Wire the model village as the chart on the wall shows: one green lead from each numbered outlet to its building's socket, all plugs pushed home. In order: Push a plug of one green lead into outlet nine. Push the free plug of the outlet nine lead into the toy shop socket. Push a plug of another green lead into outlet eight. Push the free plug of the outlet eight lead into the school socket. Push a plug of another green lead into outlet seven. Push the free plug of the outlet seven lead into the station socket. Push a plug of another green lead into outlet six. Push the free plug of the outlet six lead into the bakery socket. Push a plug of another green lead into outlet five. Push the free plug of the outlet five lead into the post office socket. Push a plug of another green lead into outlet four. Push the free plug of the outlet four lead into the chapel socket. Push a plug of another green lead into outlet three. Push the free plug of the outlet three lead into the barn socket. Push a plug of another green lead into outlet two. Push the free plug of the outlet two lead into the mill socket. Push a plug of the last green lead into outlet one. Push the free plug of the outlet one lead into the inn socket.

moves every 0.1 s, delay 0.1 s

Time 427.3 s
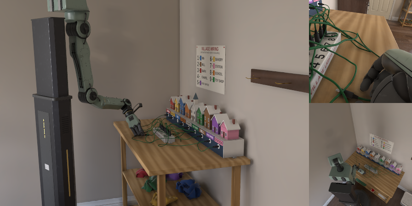C510 R480652817547588502504500400011t522535629i524578630m508552590r487549580e394576785

R509500500
R504500500
R501502500
hold
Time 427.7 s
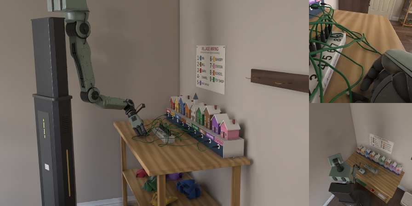C510 R482652817547588502504500400011t522535629i524578630m508552590r487549580e396576787

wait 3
R500501500t500501500i500499500
Rt500505500i500495500
hold
Ri501495500
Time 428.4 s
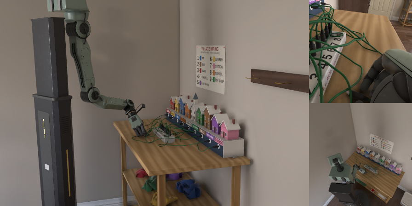C510 R482652817547588502504500400007t523538629i524575630m508552590r487549580e396576787

Ri501495500
Ri501495500
R500501500t499501500i500495500
Rt499503500i500495500
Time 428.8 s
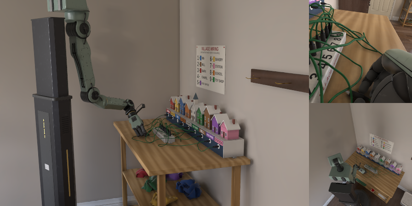C510 R482652817547588502504500400002t523540629i525569631m508552590r487549580e396576787

Rt500504500i500498500
Rt500503498i501496498m500500499r500500499
Rt501511495i502489494m500500497r500500497
Rt502518490i504483489m500499496r500500496
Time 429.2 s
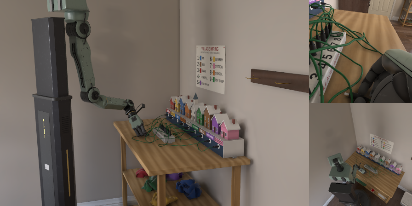C510 R482652817547588502504500400000t523542628i525567631m508552589r487549580e396576787

Rt502519490i504482489m500500496
Rm500500496r500500496
Rt501516492i503485491m500500496
Rm500500496r500500497
